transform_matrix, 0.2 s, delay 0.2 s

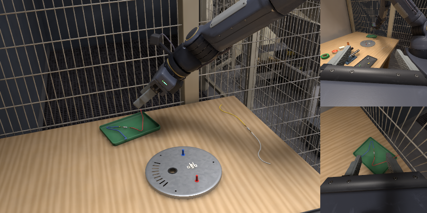R 337 -669 109, 27 -68 -68, -93 -37 0, 60. L 466 94 254, -17 -98 -7, -98 17 -8, 110. Camera 940 -171 505, -71 -52 -48, -56 82 -6
right matrix: 0.251 -0.930 0.267 0.337 -0.633 -0.366 -0.682 -0.669 0.733 0.002 -0.681 0.109; gripper: 0.060
left matrix: -0.095 -0.981 -0.167 0.466 -0.054 0.173 -0.983 0.094 0.994 -0.085 -0.070 0.254; gripper: 0.110

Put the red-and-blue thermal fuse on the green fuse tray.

right matrix: 0.250 -0.931 0.266 0.333 -0.635 -0.366 -0.681 -0.659 0.731 0.002 -0.682 0.119
left matrix: -0.096 -0.981 -0.166 0.466 -0.054 0.172 -0.984 0.093 0.994 -0.085 -0.070 0.254
